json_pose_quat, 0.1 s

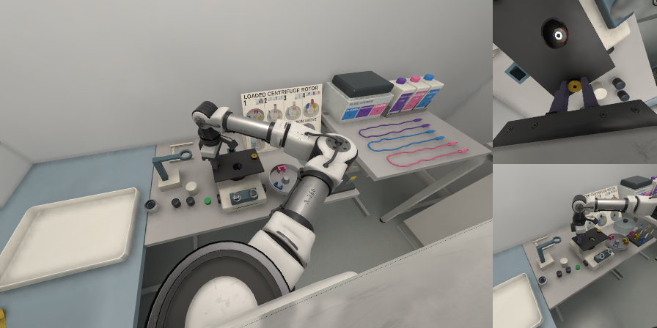R 700 -38 927, 0 0 -100, -89 45 0, 24. Base. Head -17 50. Camera 243 -23 1455, 61 -19 -77, -30 -95 0
{"arm": {"position": [0.700, -0.038, 0.927], "rotation": [0.001, -0.526, 0.851, 0.001], "gripper": 0.024}, "base": [0.000, 0.000, 0.000], "head": [-0.302, 0.880]}

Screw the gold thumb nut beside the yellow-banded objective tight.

{"arm": {"gripper": 0.039}, "head": [-0.300, 0.880]}
